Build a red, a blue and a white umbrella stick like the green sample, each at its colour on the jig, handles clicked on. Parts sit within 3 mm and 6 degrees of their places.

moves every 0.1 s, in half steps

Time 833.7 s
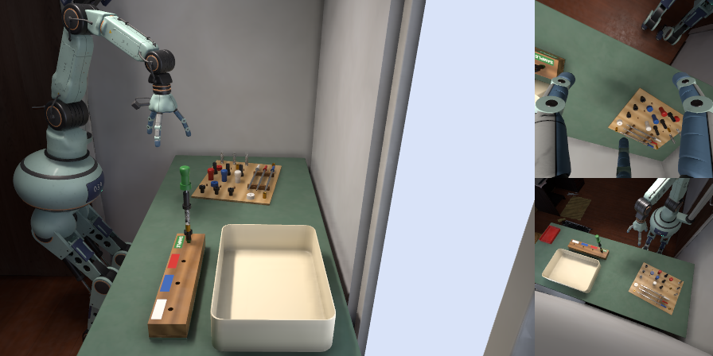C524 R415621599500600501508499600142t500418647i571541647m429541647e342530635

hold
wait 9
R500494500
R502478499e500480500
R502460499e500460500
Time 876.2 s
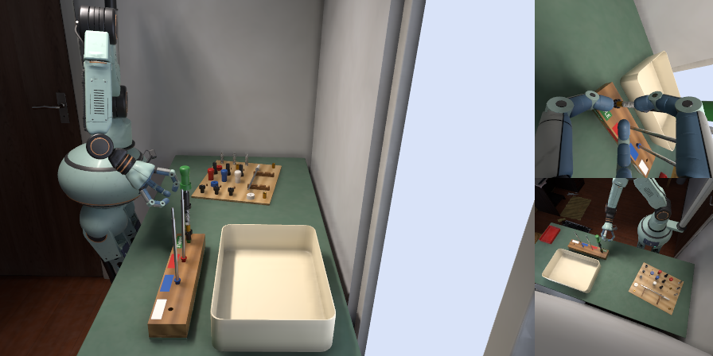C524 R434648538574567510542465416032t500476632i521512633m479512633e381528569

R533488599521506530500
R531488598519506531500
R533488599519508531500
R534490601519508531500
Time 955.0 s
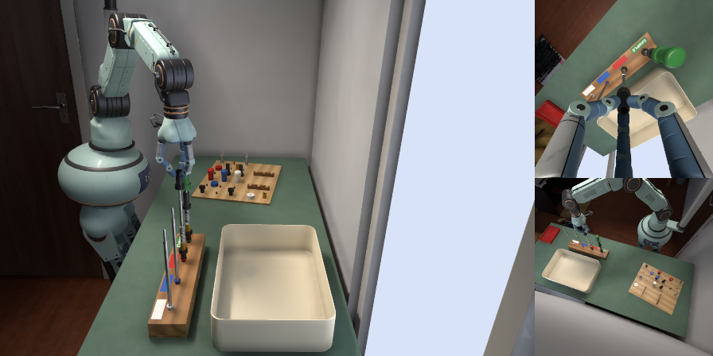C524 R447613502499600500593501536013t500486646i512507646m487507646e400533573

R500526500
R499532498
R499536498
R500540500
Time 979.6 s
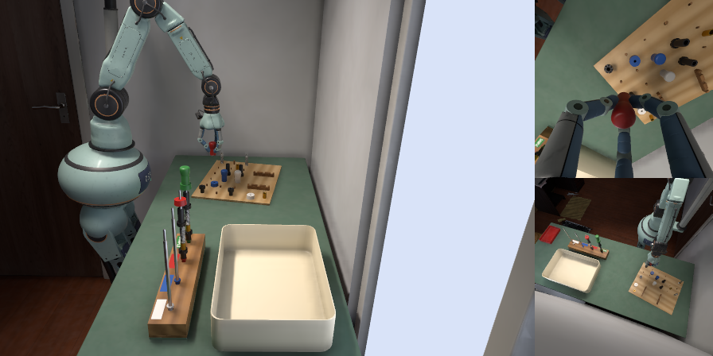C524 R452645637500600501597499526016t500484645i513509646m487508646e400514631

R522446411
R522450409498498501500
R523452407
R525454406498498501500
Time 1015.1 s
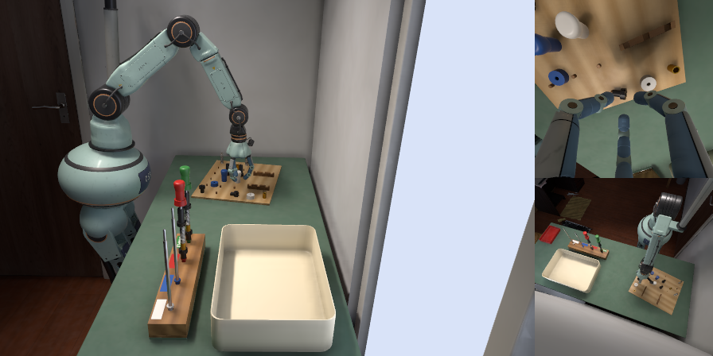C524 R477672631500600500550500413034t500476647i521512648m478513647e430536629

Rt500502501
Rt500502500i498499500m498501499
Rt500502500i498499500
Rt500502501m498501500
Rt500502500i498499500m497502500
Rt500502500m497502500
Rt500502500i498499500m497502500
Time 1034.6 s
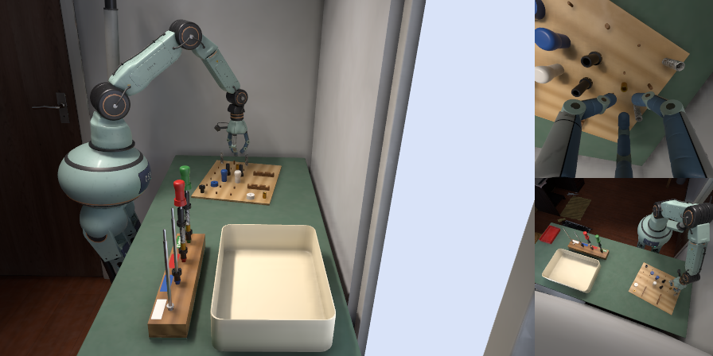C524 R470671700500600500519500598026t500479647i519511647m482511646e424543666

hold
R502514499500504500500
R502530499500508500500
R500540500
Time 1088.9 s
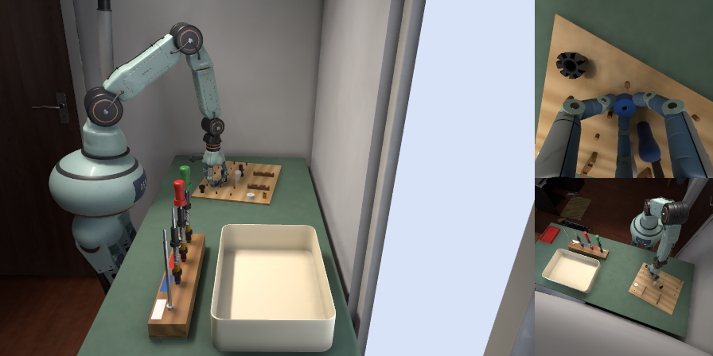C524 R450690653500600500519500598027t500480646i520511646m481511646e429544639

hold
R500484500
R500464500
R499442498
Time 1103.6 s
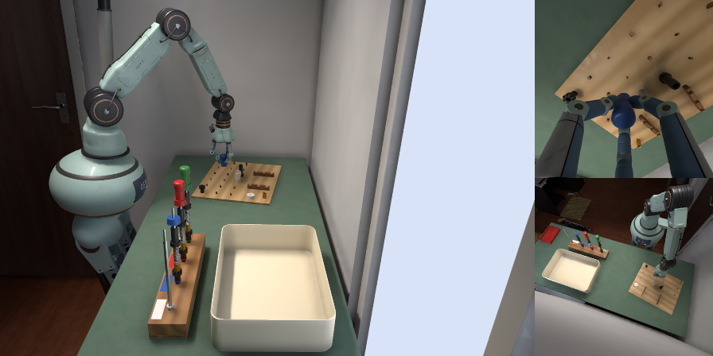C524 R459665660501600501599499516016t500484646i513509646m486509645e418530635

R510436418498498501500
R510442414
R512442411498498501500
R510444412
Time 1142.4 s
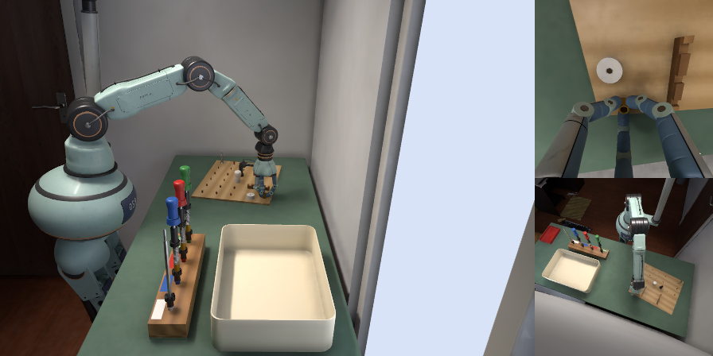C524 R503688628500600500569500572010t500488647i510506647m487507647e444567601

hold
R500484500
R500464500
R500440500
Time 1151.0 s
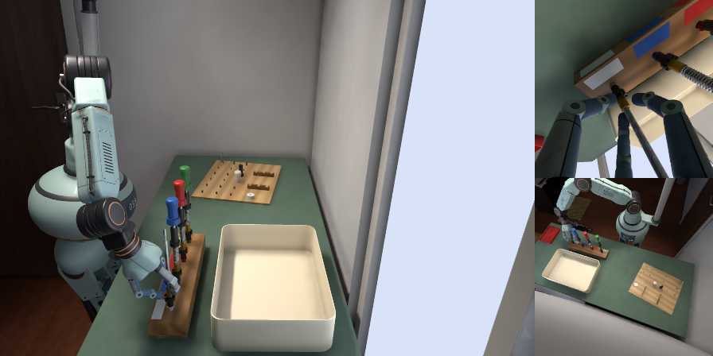C524 R446666451542588523575453547027t500479647i519511647m481511647e397552496

R475446486
R467428483
R462412492500500504500
R460404503497500508500
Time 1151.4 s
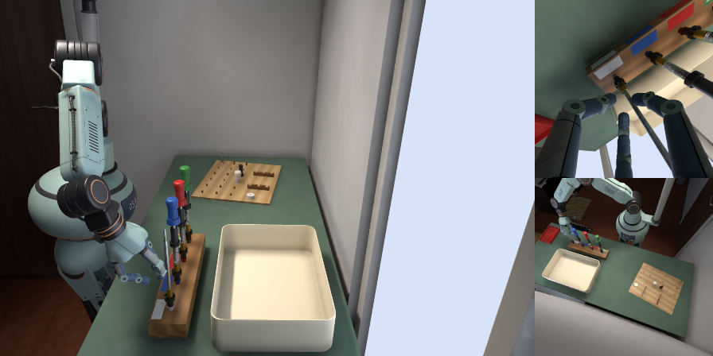C524 R440653448541588522575453547027t500479647i518511646m481511647e392543500

R467402520493500514500
R471404535492500518500
R474402543490500519500
R476404547490498519500
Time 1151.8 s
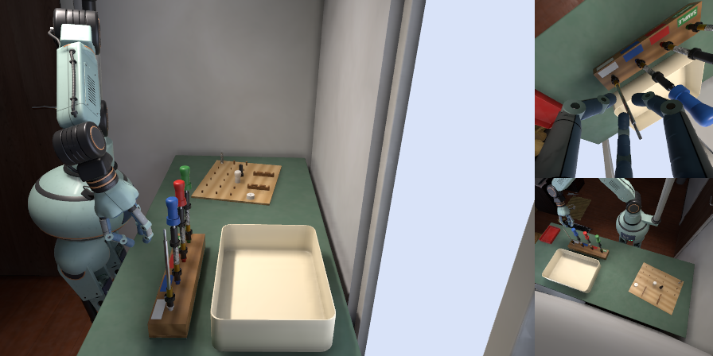C524 R433632453532593517579464549027t500479647i518511646m481511647e387527515

R480410558492498518500
R487420570492500518500
R500436584494500517500
R511452597495500515500
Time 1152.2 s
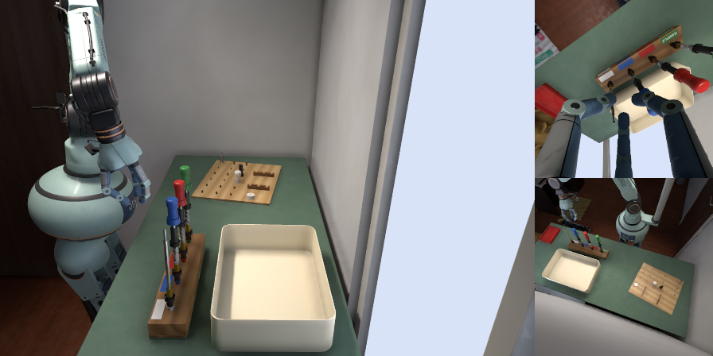C524 R428613466520598510583478551027t500479647i518511646m481511647e384515535

R522470603497500510500
R527486605499498507500
R532494606498498505500
R532498606500500504500
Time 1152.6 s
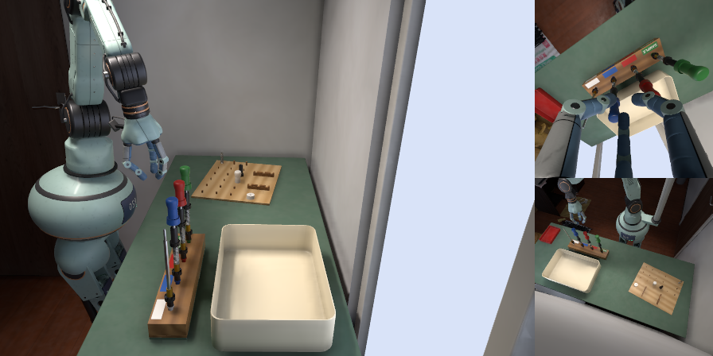C524 R433607491512599506584486552027t500479647i518511646m481511647e380509552

R533500608500500504500
R532500606
R535500607499500503500
R534500605500500504500
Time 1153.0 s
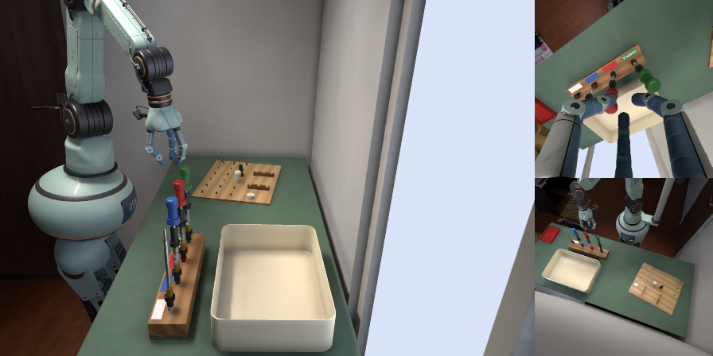C524 R440607515509599504585490552027t500479647i518511646m481511647e375506563

R532500606
R532502606501500502500
R533504608499500503500
R530506606500498504500
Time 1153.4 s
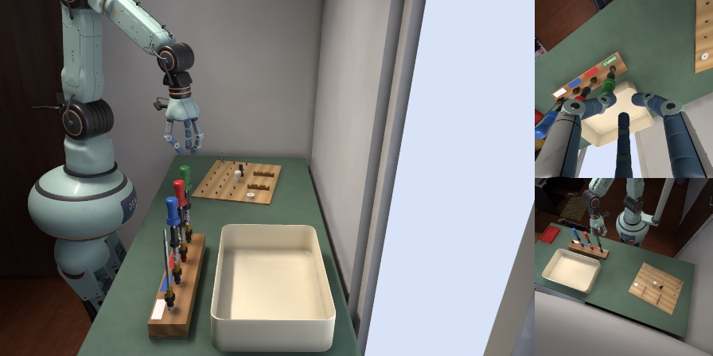C524 R447608538506600502585493552027t500479647i518511646m481511647e372506568

R526508606
R526510608503500501500
R524512607501500502500
R522516608501500502500
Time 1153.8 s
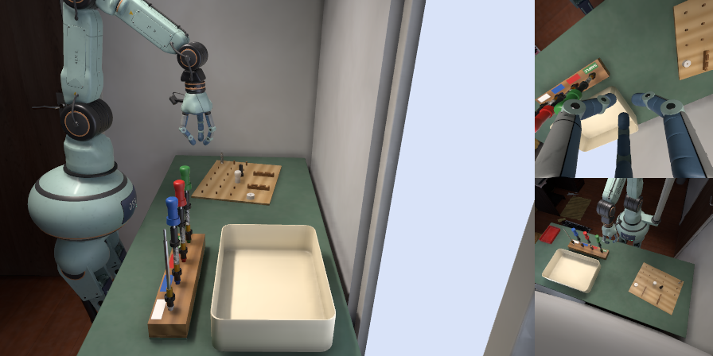C524 R452610562504600501585496552027t500479647i518511646m481511647e373506569

R520520608501500502500
R520522608
R516524610503500501500
R513524607503500503500
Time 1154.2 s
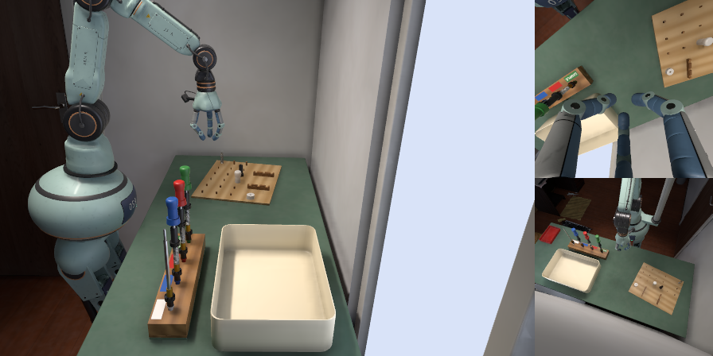C524 R456614585503600500585498552027t500479647i518511646m481511647e380507571

R513528607
R510532606501500502500
R508534605
R507536607
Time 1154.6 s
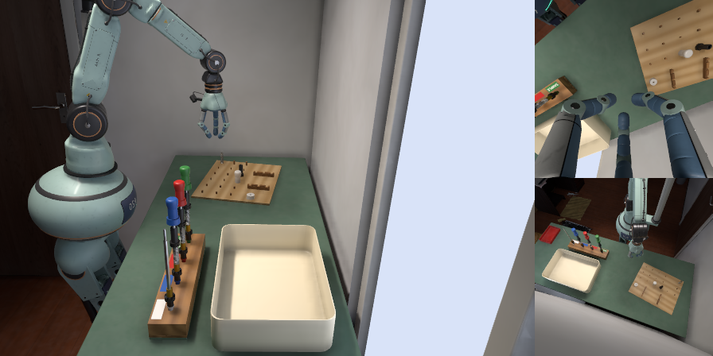C524 R457620605501600499585500552027t500479647i518511646m481511647e391510579

R504538606
R501540605
R501544603503500501500
R498546602
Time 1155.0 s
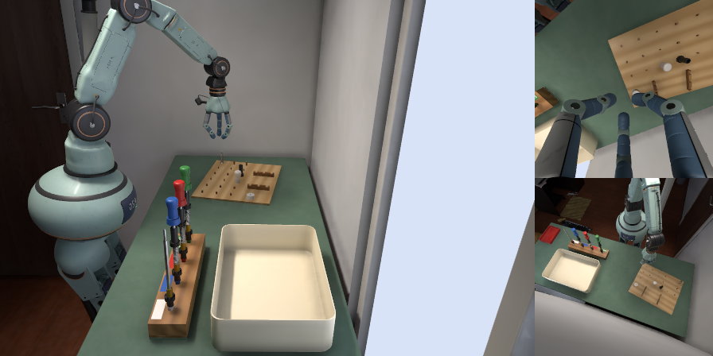C524 R458629631500600499585500552027t500479647i518511646m481511647e400516590

R495546601
R495548599
R495550601
R495550601
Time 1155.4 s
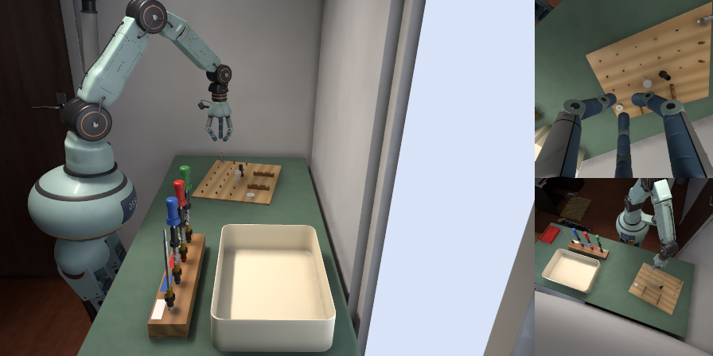C524 R456639653500600499585500552027t500479647i518511646m481511647e407525605

R495550599
R495550599
R493550600
R493548600
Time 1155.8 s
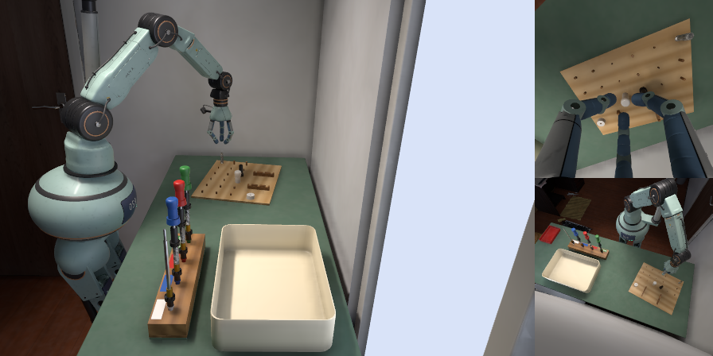C524 R455650675500600499585500552027t500479647i518511646m481511647e411537620

R493550600
R495550599
R494550597
R492550598
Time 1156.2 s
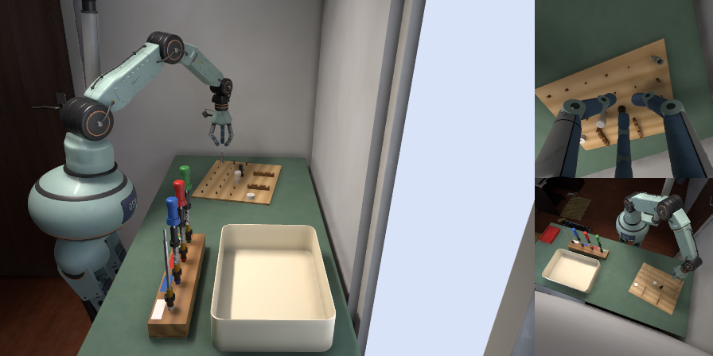C524 R453660696500600499585501552027t500479647i518511646m481511647e412554634

R492548592
R491544579
R493534559
R494522539
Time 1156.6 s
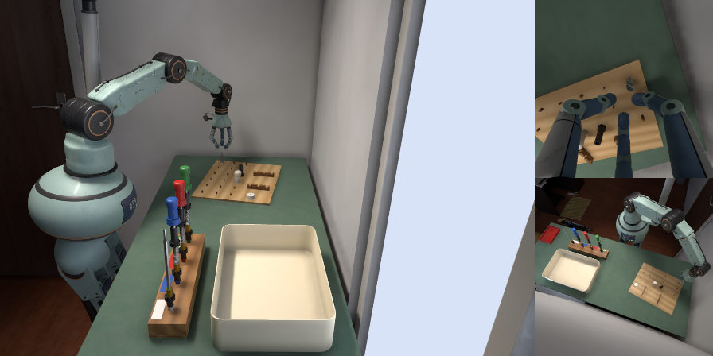C524 R451668712500600499585501552027t500479647i518511646m481511647e411572644

R497512520
R500504506
hold
hold
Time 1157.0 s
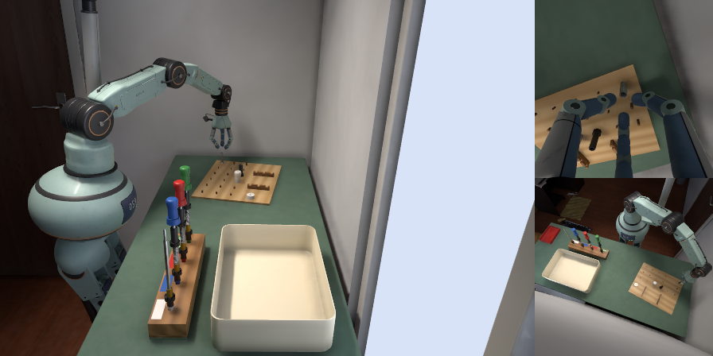C524 R451670716500600500585500552027t500479647i518511646m481511647e411576646

R498514501m501500500
R497528499
R497538499
R500540500
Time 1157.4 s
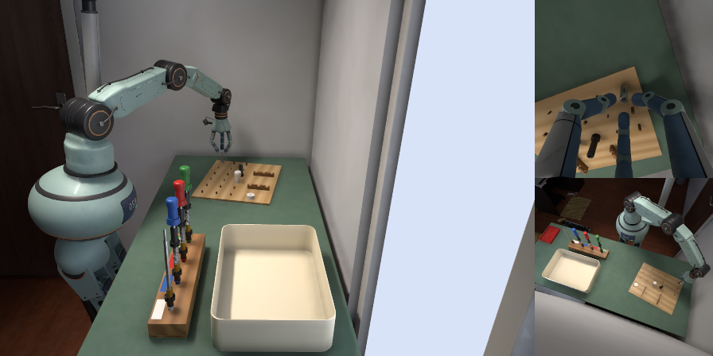C524 R450676716500600500585500552027t500479647i518511646m482511647e411578646

R500538500
R500530500
R500518500
hold
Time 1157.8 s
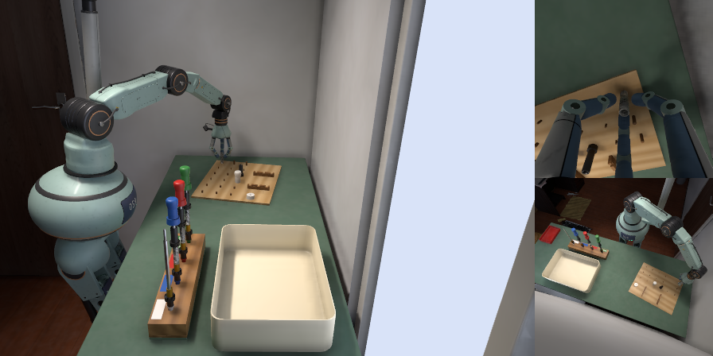C524 R450682716500600500585500552026t500479647i518511646m482511647e412583647

hold
hold
Rt500505500i496498500m505497500
hold
Rt500505500i496498500m505497500
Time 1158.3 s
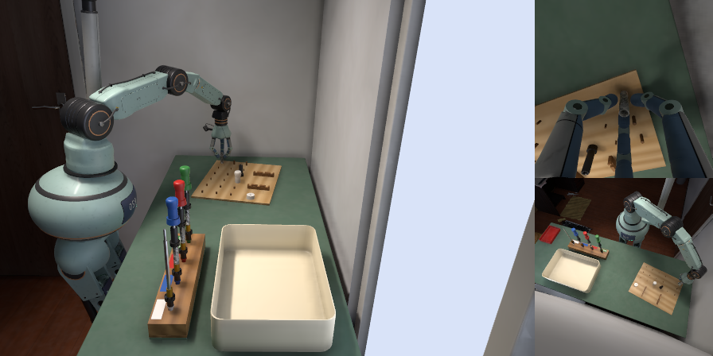C524 R450682716500600500585500552020t500482647i516509647m485509647e412583647

Rt500505500i496498500m505497499
Rt500505500i496498500m505497499
Rt500505500i496497500m505497500
Rt500501499i499499499m501499499
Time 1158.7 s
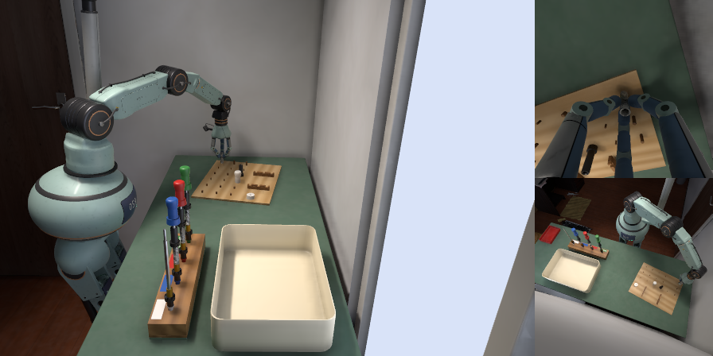C524 R450682716500600500585500552012t500487647i513508647m489507647e412583647

Rt500504498i495497497m505497497
Rt500505497i493496496m507496495
hold
hold
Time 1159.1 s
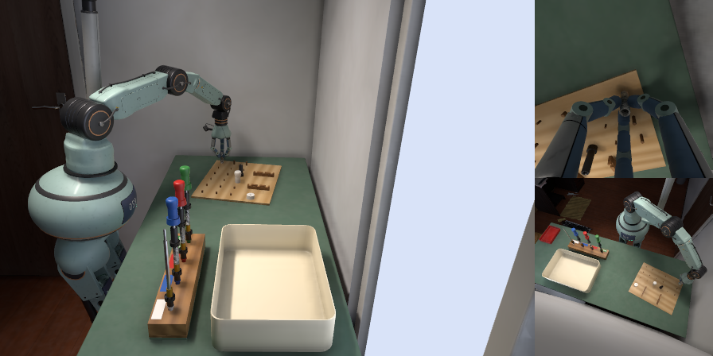C524 R450682716500600500585500552011t500487647i513507646m489506646e412583647

hold
R500482500
R500462500
R500436496
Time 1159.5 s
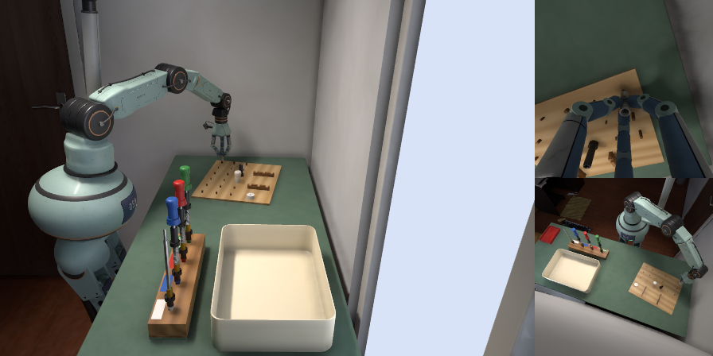C524 R450680716500600500585500552010t500487646i513507646m489506646e411580647

R502420488
R506412467
R512418444
R518426422
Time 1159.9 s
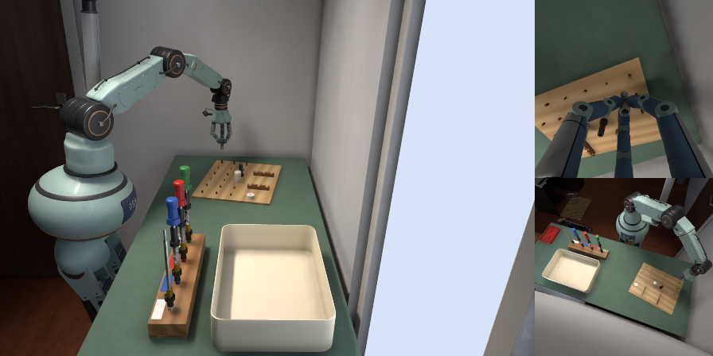C524 R452660709500600501585499552010t500487646i513507646m489506646e411562640

R520436410
R521442407
R520444406
R519448404
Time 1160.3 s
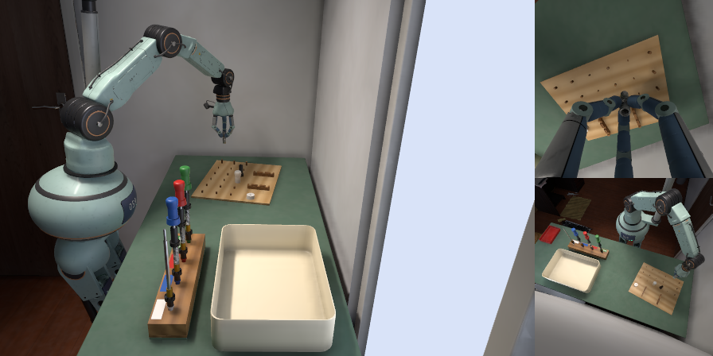C524 R456647689500600501585499552010t500487646i512507646m489506646e411543626

R519450402
R519452402
R520456399
R518462400
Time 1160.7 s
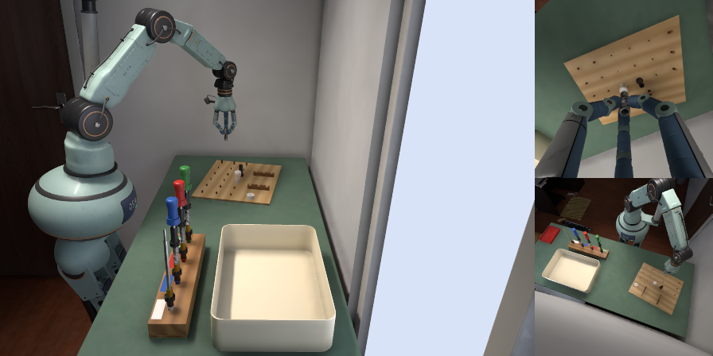C524 R461637667500600501585499552010t500487646i512507646m489506646e409530612

R516464396
R516468396
R516472394
R514476395
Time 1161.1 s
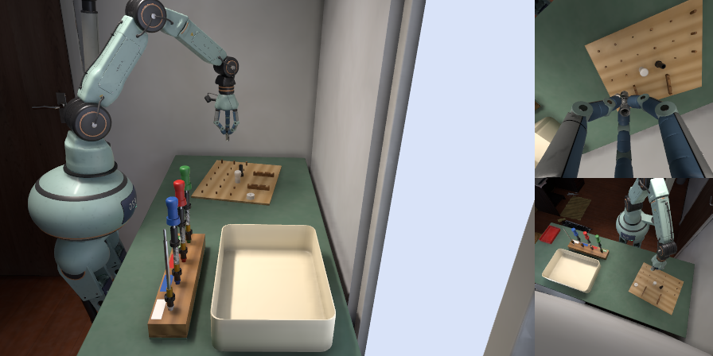C524 R464629644500600501585499552010t500487646i512507646m489506646e406521598

R513478393
R514480391
R515480393
R515480393
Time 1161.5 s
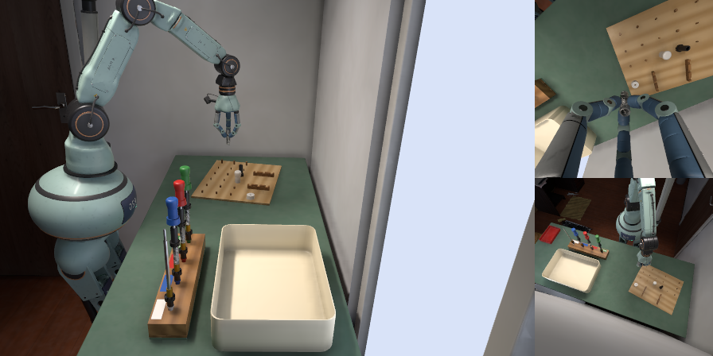C524 R467625624500600501585499552010t500487646i512507646m489506646e402516586

R513480393
R512480392
R510482392
R510482390
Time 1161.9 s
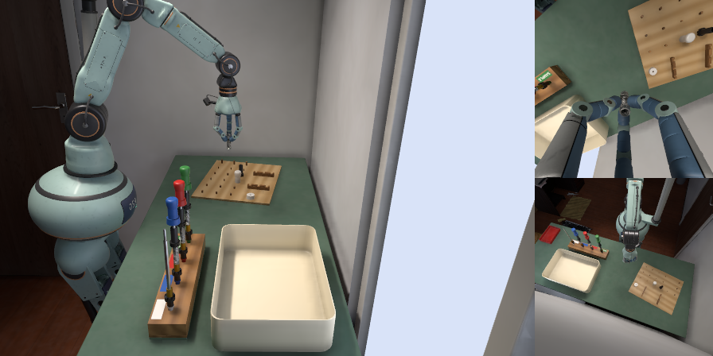C524 R470620597500600501585499552010t500487646i512507646m489506646e398513577

R508484391496498501500
R507484394
R506484392
R505486390
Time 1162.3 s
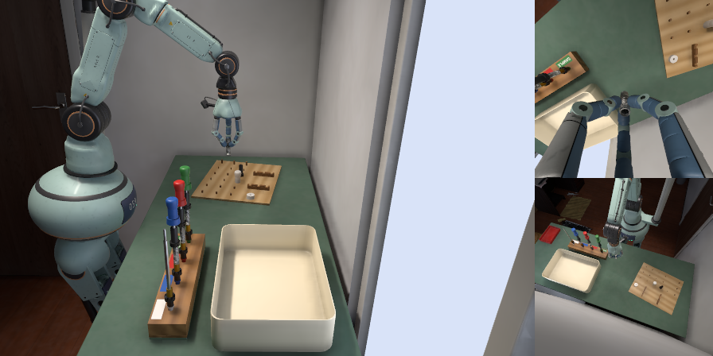C524 R472617573500600501585500553010t500487646i512507646m489506646e396512570

R505486390
R503486391
R502488392
R499490390
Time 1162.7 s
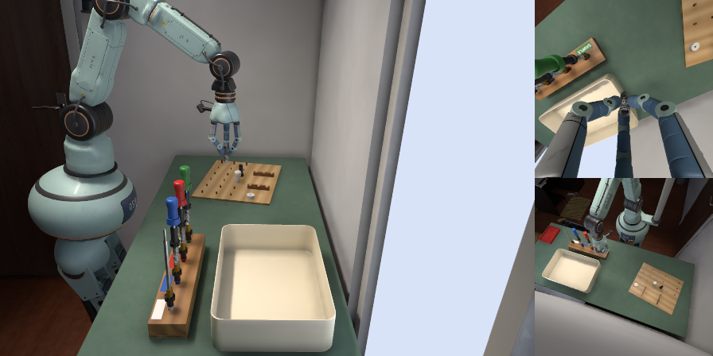C524 R472614549500600501585500553010t500487646i512507646m489506646e396512563

R497490391
R496490389
R494492388m506498497
R488492390
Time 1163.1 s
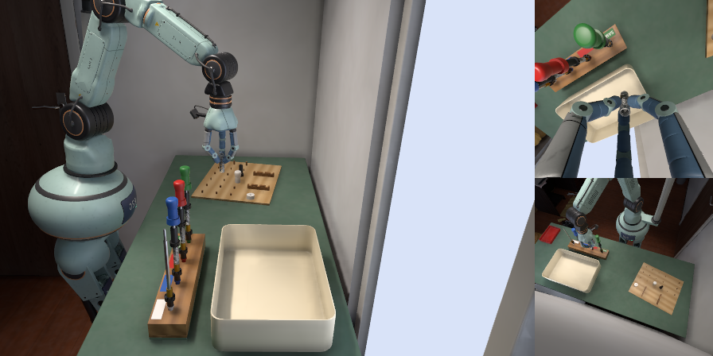C524 R472611524500600501585500553010t500487646i512507646m489506646e399514556

R484492392
R483494393
R479496394
R476498391
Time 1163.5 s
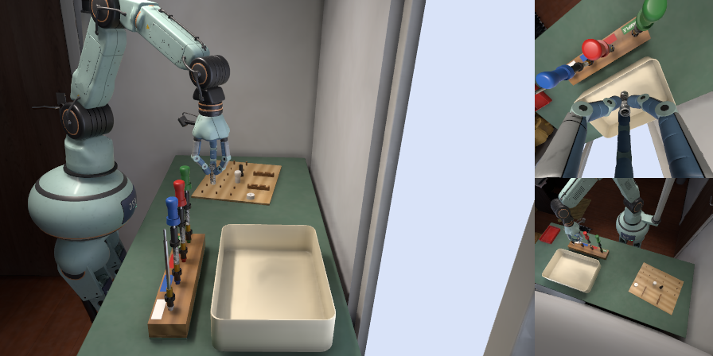C524 R468610500500600501585499553010t500487646i512507646m489507646e401517546

R473500395
R468500394
R465500398
R463502396
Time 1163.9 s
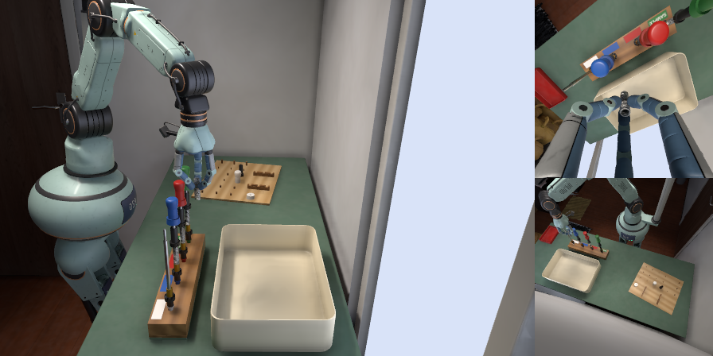C524 R461610477500600500585499553010t500487646i512507646m489507646e402521535

R461504399
R463504407
R465504419
R475502437
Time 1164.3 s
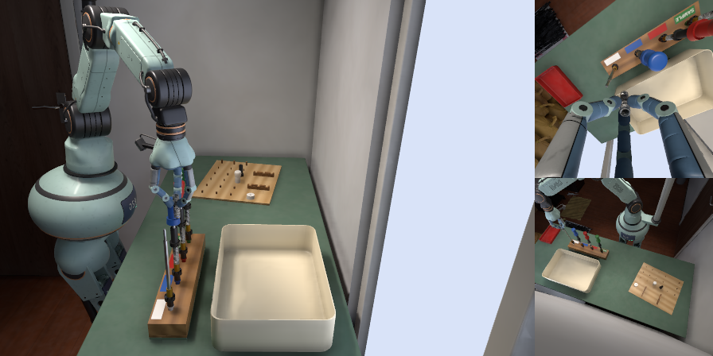C524 R454611458500600500585499553010t500487646i512507646m489507646e402527523

R483502457
R491500478
hold
Ri493497496m506496497
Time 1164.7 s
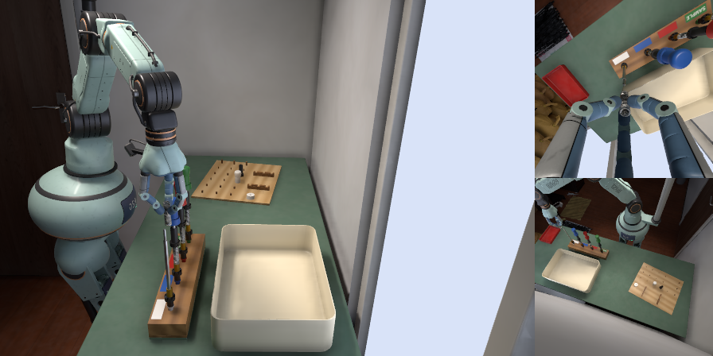C524 R451611450500600500585500553010t500487646i512507646m489507646e401530520

hold
hold
hold
R498502501
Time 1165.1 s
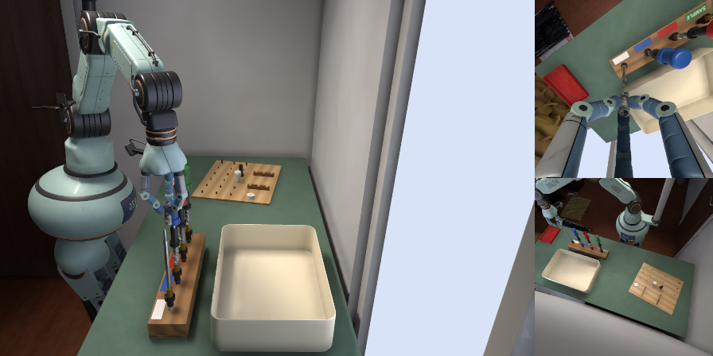C524 R451611450500600500585500553010t500487646i512508646m489506646e401530520

R494504502502500499500
R493506503
R492508501502500499500t500505497i495497498m507498497
R492506501
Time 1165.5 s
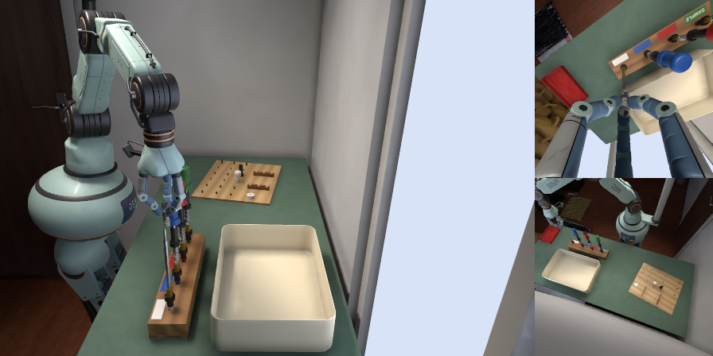C524 R449612451501600501585499553010t500488646i512508646m489506646e401529520

R490506502502500499500
R491508504
R494510502502500499500t500504498i494496497
R497510499
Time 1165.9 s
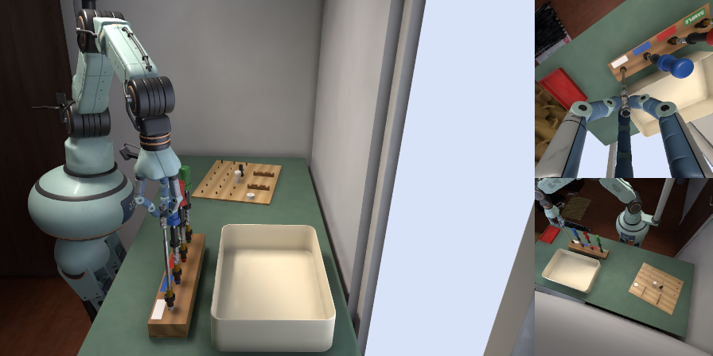C524 R448614451502600502585498553010t500488646i512508646m489507646e400529520

R499512498501500497500
R499512498503500497500
R497510499
R497510499501500497500
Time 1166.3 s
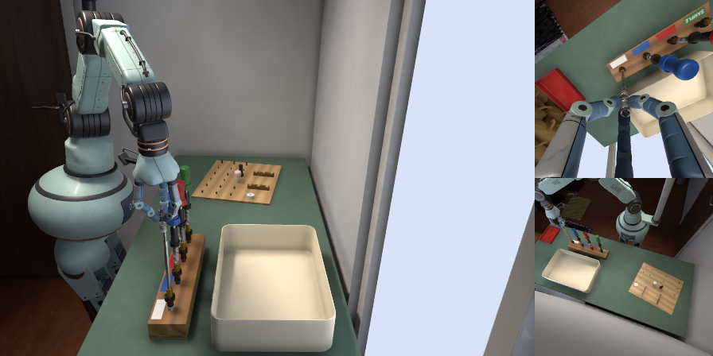C524 R447616451503600504585495553010t500488646i512508646m489507646e400530519

R497510499501500497500
R497510499501500497500
R497510499501500497500
R497510499501500497500
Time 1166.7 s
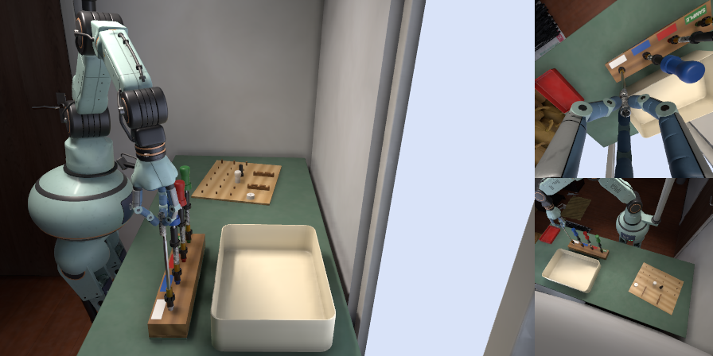C524 R447619451505600504584493553010t500488646i512508646m489507646e399530518

R497512499501500497500
R497512499501500497500
R497512499
R500510500
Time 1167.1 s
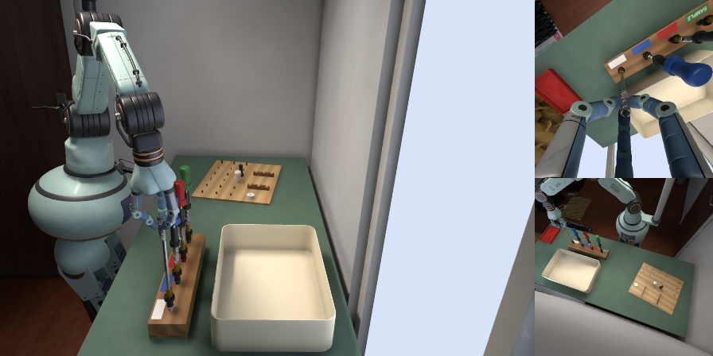C524 R446621450507600505584492553010t500488646i512508646m489507646e399530517

R500510500
R500512500
R500510500
R500498500
